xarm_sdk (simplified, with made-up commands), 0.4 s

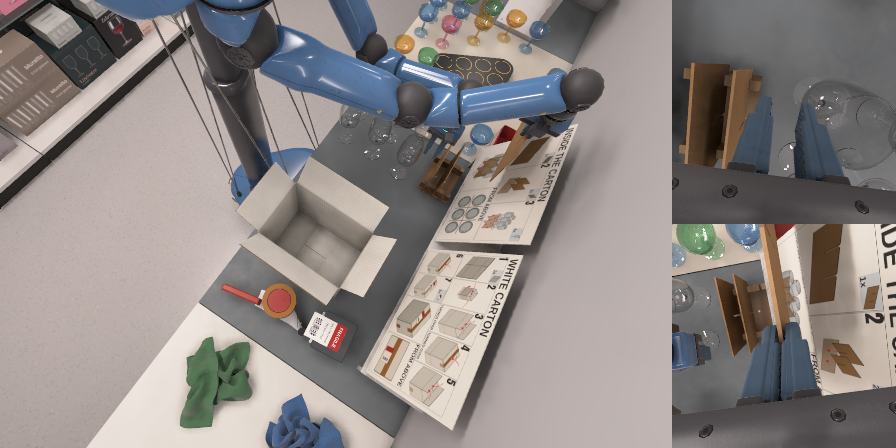R 759 -84 432, 17 30 -94, 94 -33 6, 6. L 575 -60 209, -9 -26 -96, -95 32 0, 22. Base. Camera 330 -697 1105, 0 33 -94, 97 23 7
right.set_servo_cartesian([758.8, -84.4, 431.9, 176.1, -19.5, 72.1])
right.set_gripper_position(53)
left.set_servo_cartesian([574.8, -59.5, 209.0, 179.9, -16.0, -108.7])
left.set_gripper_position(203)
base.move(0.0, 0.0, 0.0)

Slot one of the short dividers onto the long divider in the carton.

right.set_servo_cartesian([758.8, -84.3, 431.7, 176.1, -19.5, 72.1])
right.set_gripper_position(0)
left.set_servo_cartesian([605.6, -51.9, 194.7, 179.9, -15.9, -108.9])
base.move(0.0, 0.1, 0.0)
